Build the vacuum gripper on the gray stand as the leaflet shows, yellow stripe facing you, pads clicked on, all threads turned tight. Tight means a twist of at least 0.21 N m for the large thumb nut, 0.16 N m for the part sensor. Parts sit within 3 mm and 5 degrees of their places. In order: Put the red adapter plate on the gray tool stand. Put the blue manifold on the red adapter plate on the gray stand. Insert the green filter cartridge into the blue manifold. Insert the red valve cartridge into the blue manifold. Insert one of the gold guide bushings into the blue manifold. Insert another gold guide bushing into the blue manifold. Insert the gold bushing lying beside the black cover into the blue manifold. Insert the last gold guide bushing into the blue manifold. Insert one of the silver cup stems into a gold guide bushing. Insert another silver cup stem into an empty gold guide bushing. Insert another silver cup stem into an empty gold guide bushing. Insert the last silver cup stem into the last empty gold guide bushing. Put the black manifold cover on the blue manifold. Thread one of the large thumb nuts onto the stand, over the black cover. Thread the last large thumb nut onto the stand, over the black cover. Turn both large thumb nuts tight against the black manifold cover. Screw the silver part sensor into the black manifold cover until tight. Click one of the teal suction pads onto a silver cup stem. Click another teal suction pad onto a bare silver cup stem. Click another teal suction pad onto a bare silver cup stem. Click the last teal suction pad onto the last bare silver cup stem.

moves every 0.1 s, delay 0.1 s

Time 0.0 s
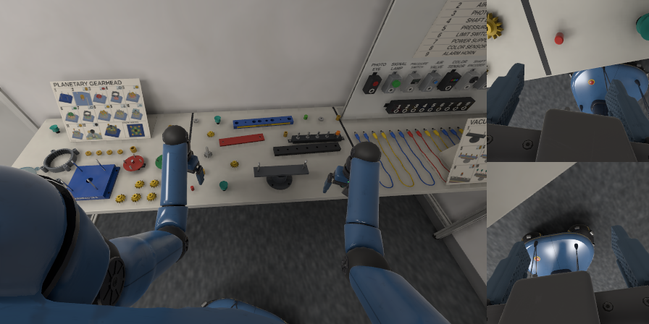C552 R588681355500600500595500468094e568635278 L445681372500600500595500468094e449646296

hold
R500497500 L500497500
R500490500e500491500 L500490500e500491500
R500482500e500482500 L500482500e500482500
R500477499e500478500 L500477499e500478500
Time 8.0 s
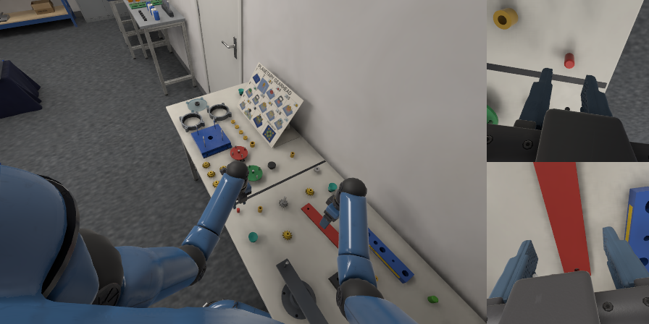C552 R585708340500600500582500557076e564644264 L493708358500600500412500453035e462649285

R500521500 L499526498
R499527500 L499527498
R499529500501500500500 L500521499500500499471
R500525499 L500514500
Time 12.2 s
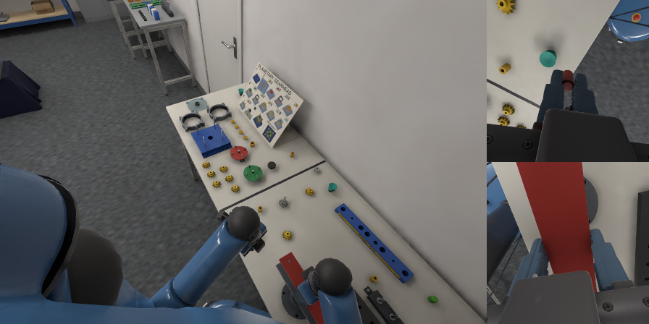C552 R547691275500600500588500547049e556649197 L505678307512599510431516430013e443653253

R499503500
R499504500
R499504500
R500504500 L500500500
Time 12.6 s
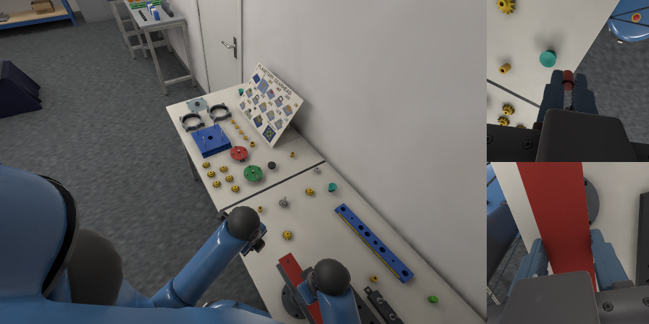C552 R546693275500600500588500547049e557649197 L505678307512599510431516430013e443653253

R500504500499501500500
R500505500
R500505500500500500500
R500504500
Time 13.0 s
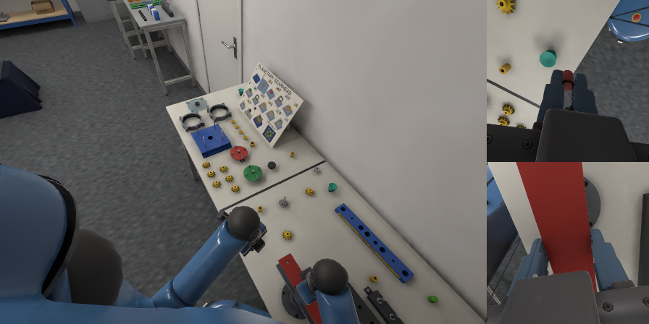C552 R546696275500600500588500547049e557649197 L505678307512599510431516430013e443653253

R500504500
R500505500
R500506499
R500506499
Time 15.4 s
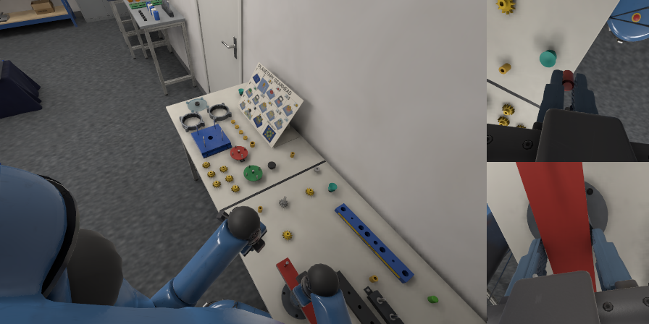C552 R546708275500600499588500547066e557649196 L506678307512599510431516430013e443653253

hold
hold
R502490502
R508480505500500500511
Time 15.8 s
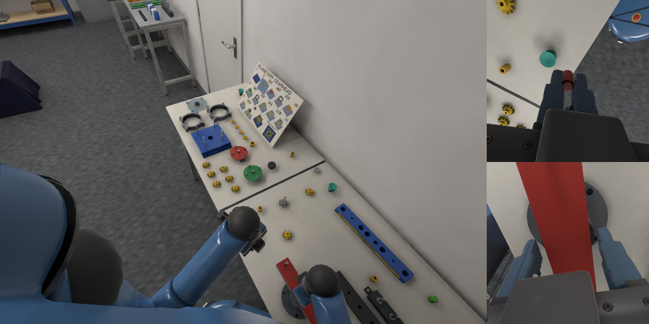C552 R547706275500600500588500547065e556649196 L506678307512599510431516430013e443653253

R521478513
R533480521500499500500
R540484526
R543489528
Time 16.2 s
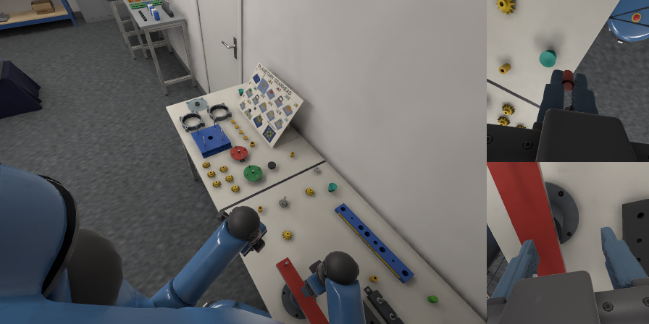C552 R560697284499600500588501548076e551652206 L506678307512599510431516430013e444653253

R544493528500499499500
R545496528
R545498528
R545500528500499500500
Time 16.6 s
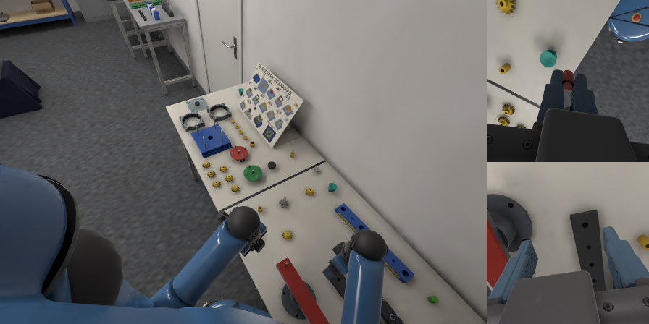C552 R580695296499600500587500549076e552654223 L506678307512599510431516430013e443653253

R545502529
R545503529500499499500
R545505529
R544506529500499499500
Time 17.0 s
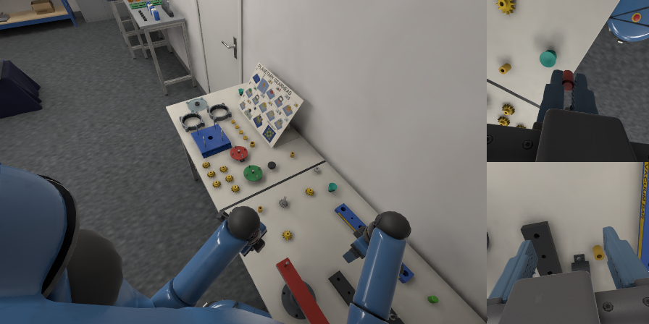C552 R600697309499600500587501550076e562652240 L506678307512599510431516430013e443653253

R544508528
R543511528
R541515526500499499500
R537518524
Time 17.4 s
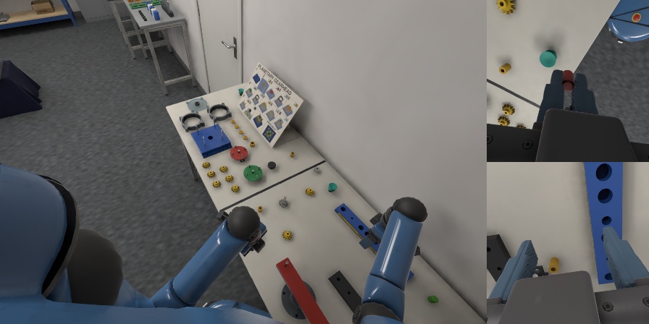C552 R619702321499600499586501551076e574646255 L505678307512599510431516430013e443653253

R527518518
R515515511
R507509505
hold
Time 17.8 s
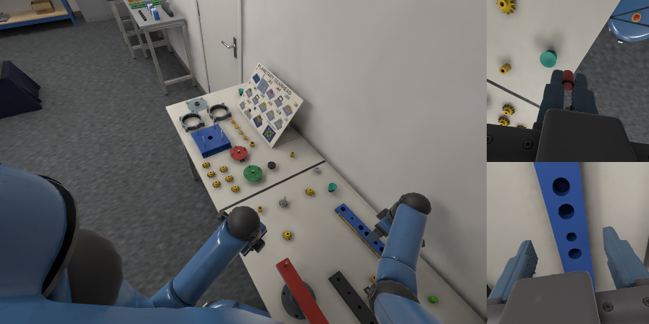C552 R627708326500600499586501551076e580641262 L505678307512599510431516430013e443653253

hold
hold
R499511500
R499522500
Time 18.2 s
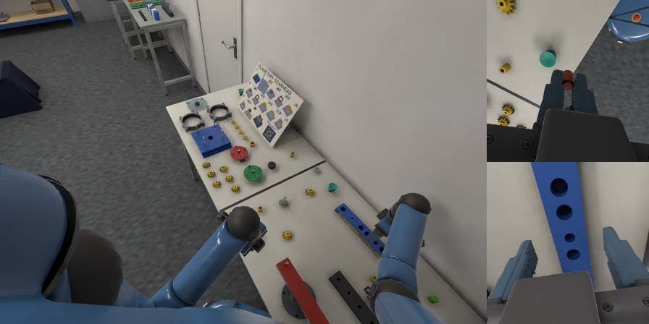C552 R627710327500600500586500551076e581641263 L506678307512599510431516430013e444653253

R499525500
R499525500501500500500
R500522500
R500517499500500500461
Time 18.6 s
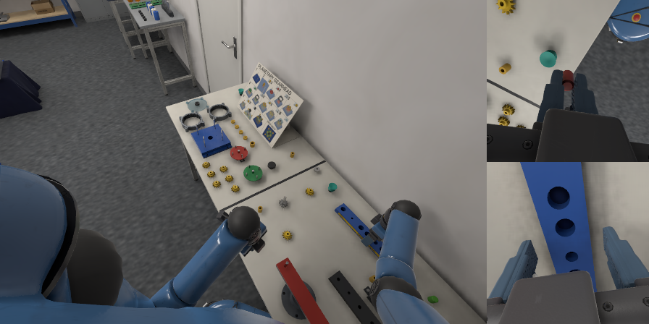C552 R627721326500600500586500551076e582639264 L505678307512599510431516430013e443653253

R500510499
R500505500
R500502500
hold
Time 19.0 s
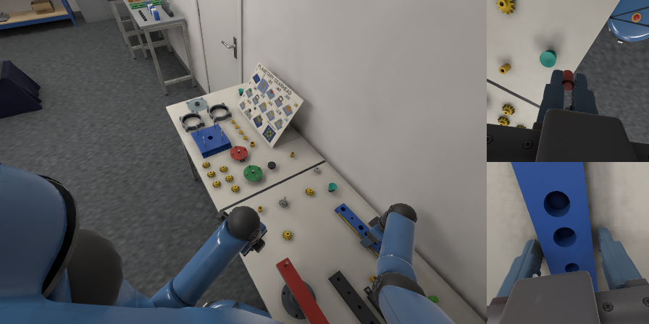C552 R627725326500600500586500551051e583638266 L505678307512599510431516430013e443653253

hold
hold
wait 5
R499489500
R498478499
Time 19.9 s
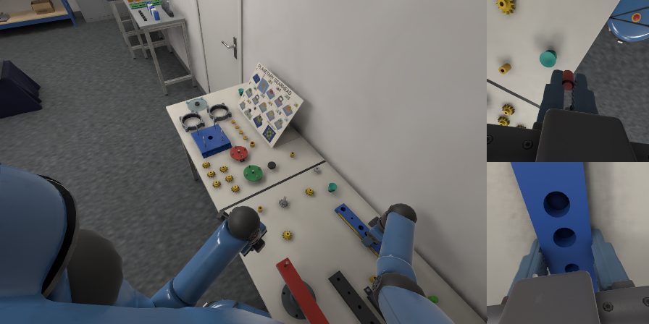C552 R626723326499600500586501551050e582639265 L505678307512599510431516430013e443653253

R494472497
R487470492
R476469484
R466471478
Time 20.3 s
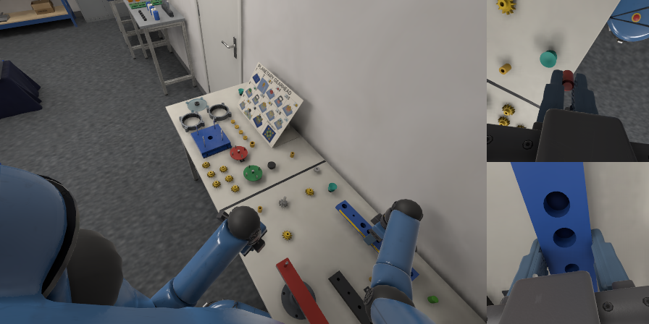C552 R620711322500600500586500551050e575645256 L505678307512599510431516430013e443653253

R461475475500501500500
R460477475
R459479474
R458481474
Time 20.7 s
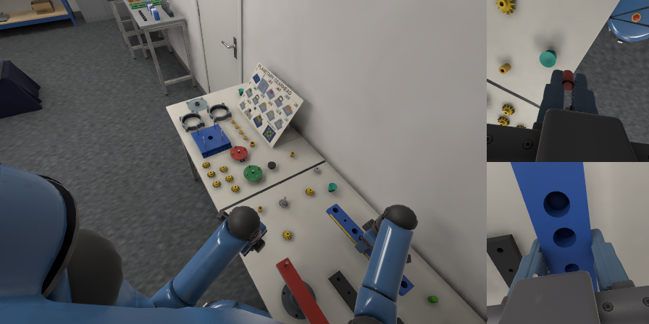C552 R603700311500600500586500550050e563651242 L505678307512599510431516430013e443653253

R458483474500501501500
R458484473
R457485473
R457485473
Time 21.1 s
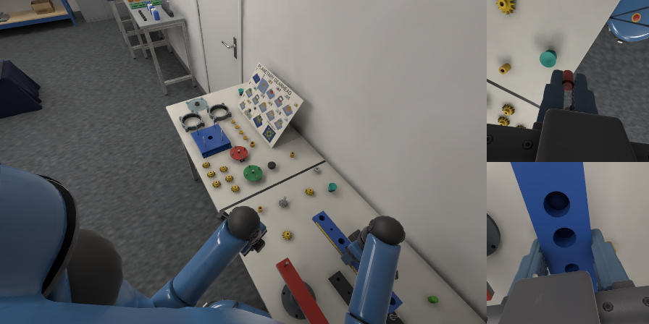C552 R584693299500600500587500549050e554654227 L505678307512599510431516430013e443653253

R457486472500501500500
R456488472
R456490473502501501500
R457491474504500501500
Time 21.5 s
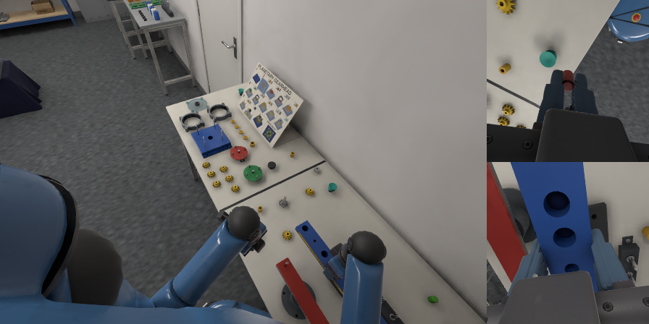C552 R565688287500600502588499548050e550653211 L506678307512599510431516430013e443653253

R458494474501500500500
R460498474497501501500
R470502480496500501500
R481505488498500501500
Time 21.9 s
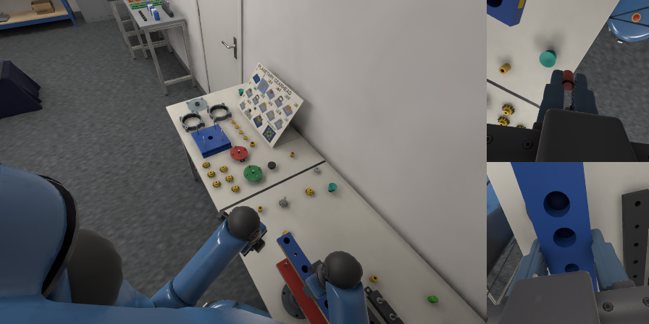C552 R549687277501600501588499547050e555650200 L506678307512599510431516430013e443653253

R490506495
R497504499
R499501500
R500500500
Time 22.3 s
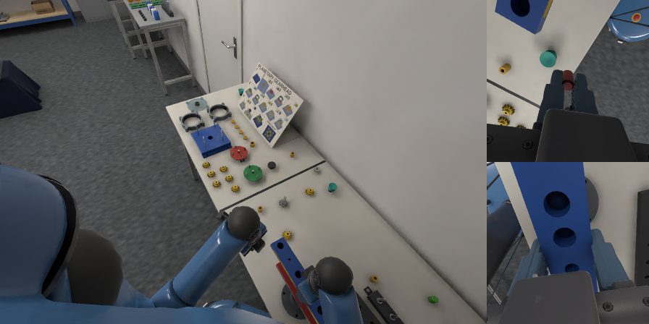C552 R546689275500600500588500547050e556650198 L505678307512599510431516430013e443653253

hold
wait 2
R499499500
R499500500
R499502500
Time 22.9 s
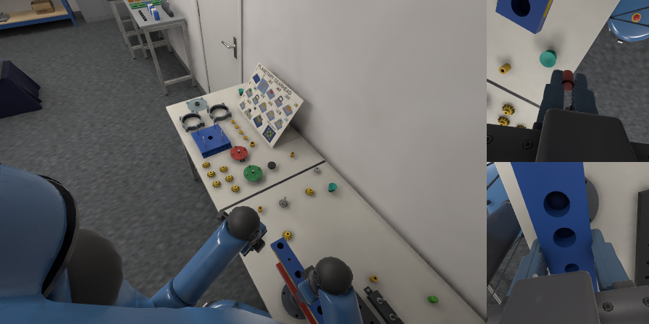C552 R546690275500600500588500547050e556650198 L505678307512599510431516430013e443653253

R500504500
R500504500
R500504499
R500504499
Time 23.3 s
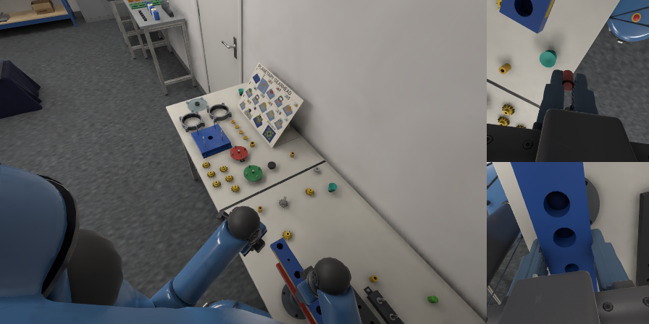C552 R546692275500600500588500547050e556649197 L505678307512599510431516430013e443653253

R500504500
R500503500
R499503500
R499504500
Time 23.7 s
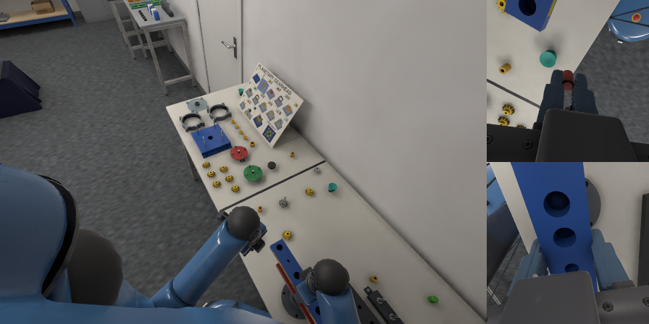C552 R546694275500600500588500547050e557649197 L505678307512599510431516430013e443653253

R500504500
R500504499
R500505500
R500505500
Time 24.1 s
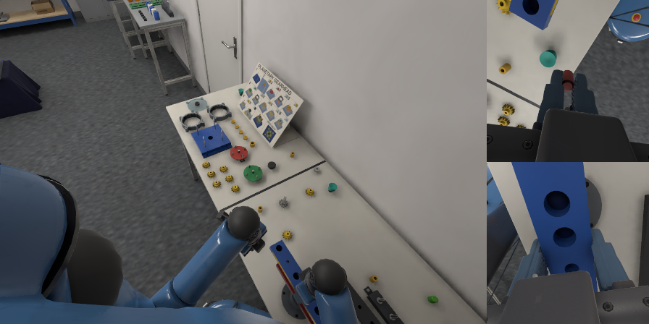C552 R546697275501600499588500547049e557649197 L506678307512599510431516430013e444653253

R500504499
R500504499
R499504500
R499504500
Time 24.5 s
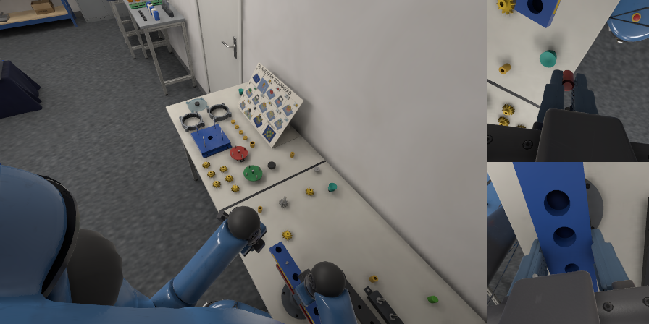C552 R546700275500600500588500547050e557649196 L505678307512599510431516430013e443653253

R500503500
R500503500
R500504500
R500504500
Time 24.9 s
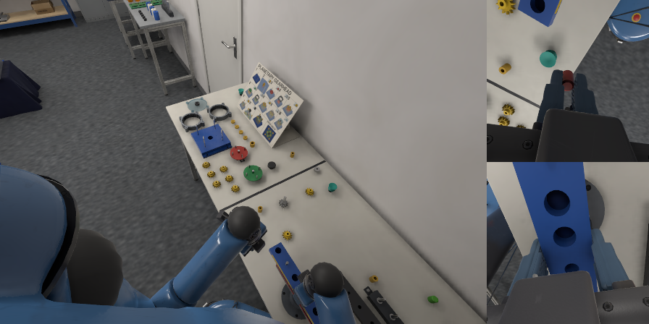C552 R546702275500600500588500547050e557649196 L505678307512599510431516430013e443653253

R500504500
R500504500
R500505500500500500516
hold
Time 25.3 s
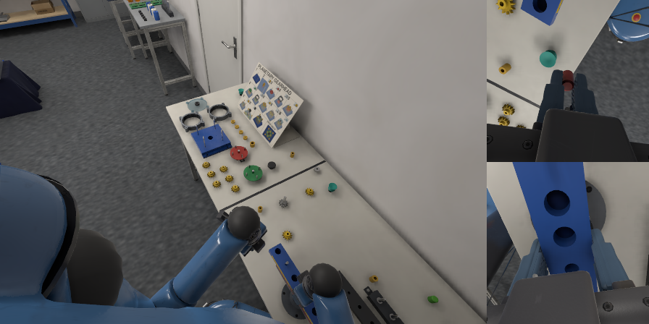C552 R546704275499600500588500547050e557649196 L505678307512599510431516430013e443653253

R500502499
hold
hold
hold
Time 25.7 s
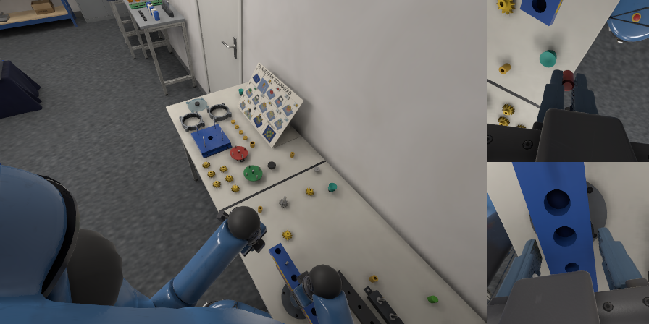C552 R546705275499600500588500547066e557649196 L506678307512599510431516430013e443653253

R500500500
hold
hold
R501489500
R505478500
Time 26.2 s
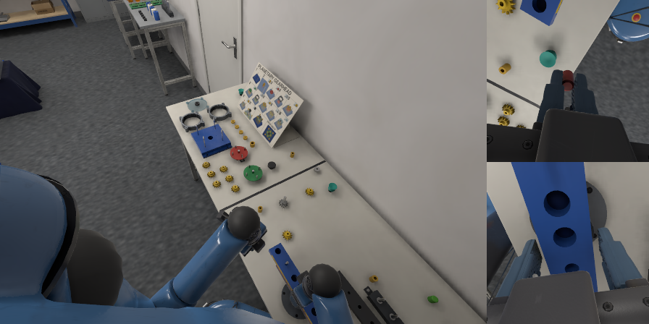C552 R546705275500600500588500547066e557649196 L505678307512599510431516430013e443653253

R518473500
R532472500500500500475
R543477499
R549484499
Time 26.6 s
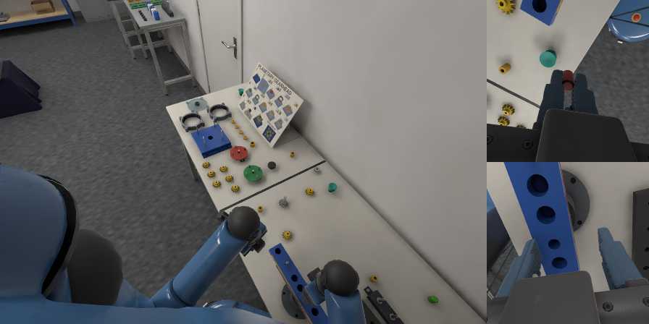C552 R557693275499600500588501547065e549649197 L506678307512599510431516430013e443653253

R552490500
R553494500
R554497499
R554500500
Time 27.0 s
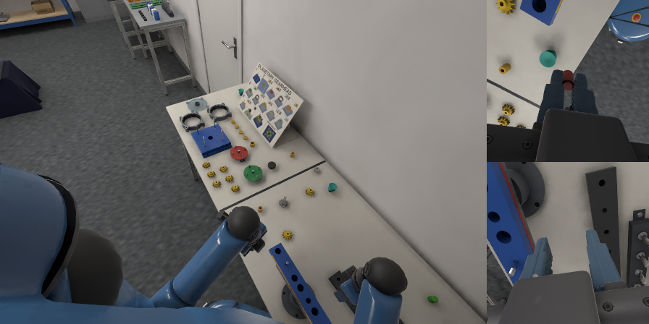C552 R579689275499600500588501547041e543652209 L506678307512599510431516430013e444653253

R554502499
R554504499
R554505499
R554506500
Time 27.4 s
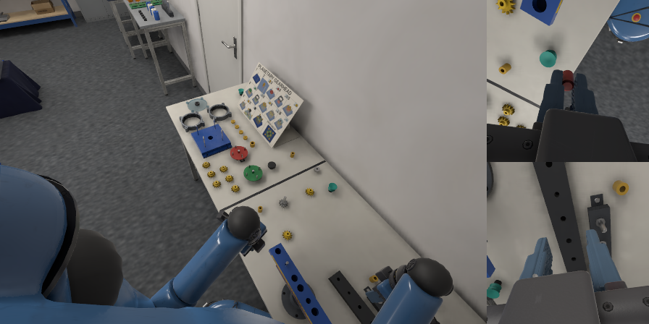C552 R603690275499600500588501547041e550654222 L506678307512599510431516430013e443653253

R553508500
R553510500
R553511500
R552512499
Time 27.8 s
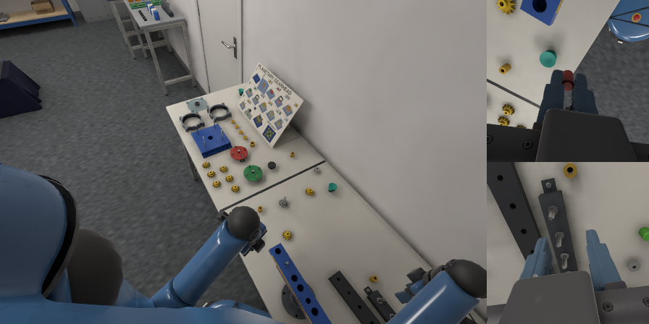C552 R627694274499600500588501547041e565653232 L506678307512599510431516430013e443653253

R552514499
R551516500
R548519500
R544521500
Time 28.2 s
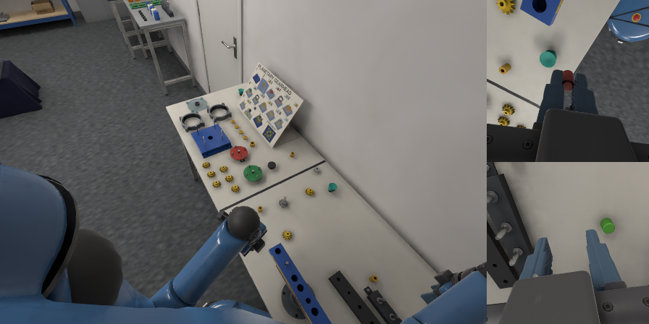C552 R649700274499600500588501547041e581648239 L505678307512599510431516430013e443653253

R533519500
R520515500
R509509500
hold
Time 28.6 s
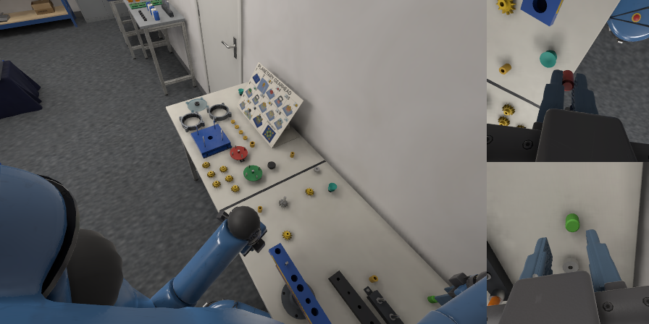C552 R662708274499600500588501547041e589644241 L505678307512599510431516430013e443653253

hold
R499499501500500499500
hold
hold
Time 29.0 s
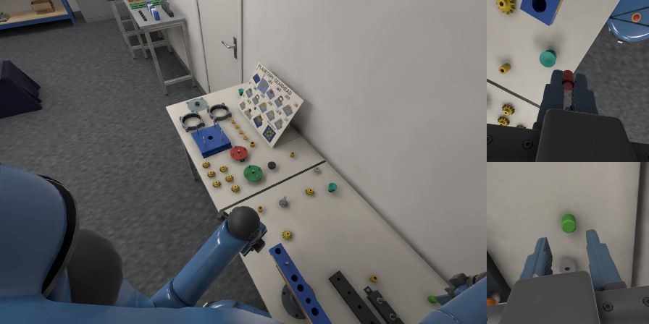C552 R662708274500600500588500547041e589645241 L506678307512599510431516430013e444653253

hold
hold
R500513499
R500526499
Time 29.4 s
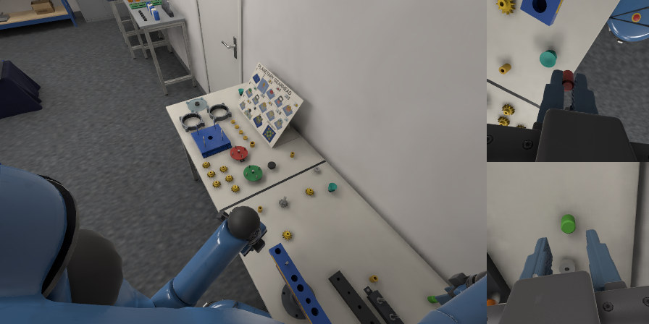C552 R662709274500600500588500547041e589644241 L505678307512599510431516430013e443653253

R501527500
R501522500500500500468
R501514500
R500507500
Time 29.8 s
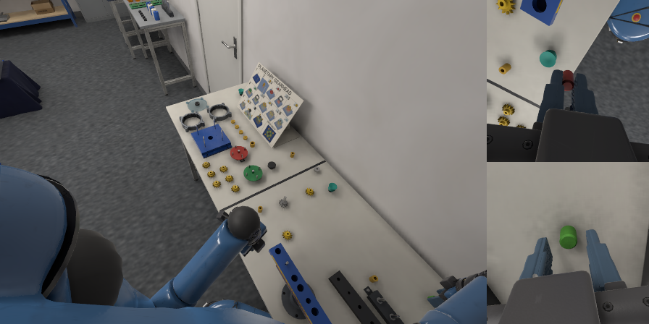C552 R662720274499600500588501547041e591643242 L505678307512599510431516430013e443653253

hold
hold
hold
hold
